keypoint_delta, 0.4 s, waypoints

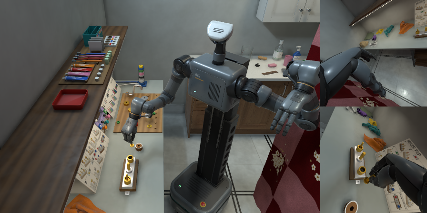R -169 998 1010, 1 100 0, -57 0 -82, 0, tips 17 40 123, 24 58 125, 6 51 124, -14 42 56. L 486 613 724, 0 100 0, 69 0 72, 96, tips 17 13 122, 29 -106 123, 6 -107 125, -18 -107 121. Base. Camera 1158, 0 60 80, 100 0 0

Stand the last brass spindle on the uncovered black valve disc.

R494523445501501497497501500t502508497i499493498m500500500r500500500 L500500500
